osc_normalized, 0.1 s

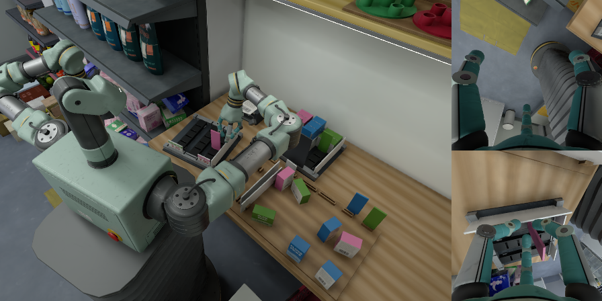R 499 -64 103, -24 6 -97, -79 57 23, 24, tips 0 -20 147, 17 10 147, -18 10 147. L 273 401 205, 0 0 -100, 68 -74 0, 142, tips 0 82 147, 71 -41 147, -71 -41 147. Base. Camera -200 -450 929, 57 32 -75, 50 -87 1

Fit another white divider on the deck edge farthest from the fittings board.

[-0.046, -0.060, 0.052, -0.011, -0.026, -0.014, 0.66, 0.000, 0.000, 0.000, 0.000, 0.000, 0.000, 0.000, 0.000, 0.000, 0.000, 0.000, 0.000, 0.000, 0.000, 0.000, -1.00, 0.000, 0.000, 0.000, 0.000, 0.000, 0.000, 0.000, 0.000, 0.000, 0.000, 0.000, 0.000]
